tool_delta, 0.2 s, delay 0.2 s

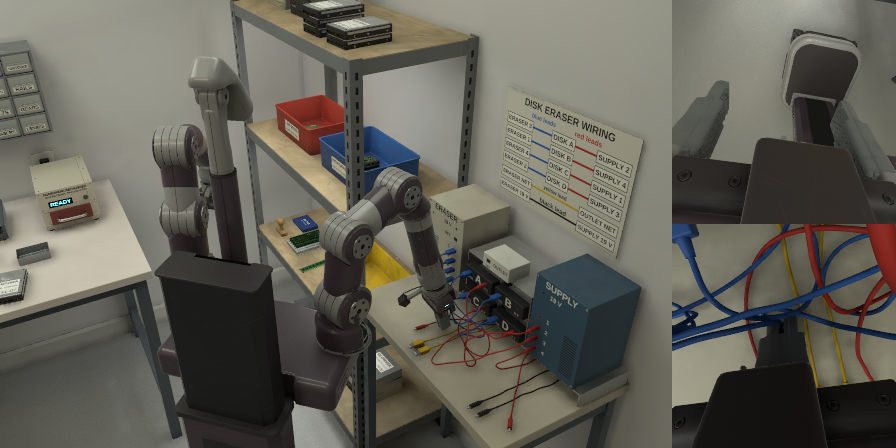R 255 1111 1324, 24 96 11, 38 1 -93, 2. L -358 897 1505, 0 100 0, 95 0 -31, 94. Base. Camera 1138, -2 51 86, 100 4 0

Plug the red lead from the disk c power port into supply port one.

R501499499500500500520 L500500500 B500500500
